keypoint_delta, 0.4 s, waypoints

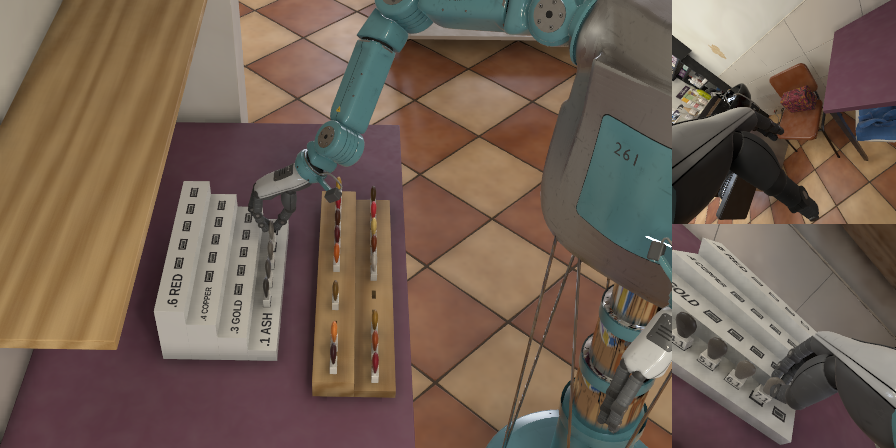R -124 1158 1273, -13 99 -2, -99 -12 6, 5, tips 15 37 124, 24 56 125, 7 56 125. L 394 978 740, 0 100 0, 72 0 69, 96, tips 15 12 123, 21 -106 124, 4 -106 125. Base. Camera 1247, 0 67 74, 100 0 0

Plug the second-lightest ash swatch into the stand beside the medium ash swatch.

R504513502493500500502501499t502519493i498490497m499491496 L499500500501500500501500500 B500500500
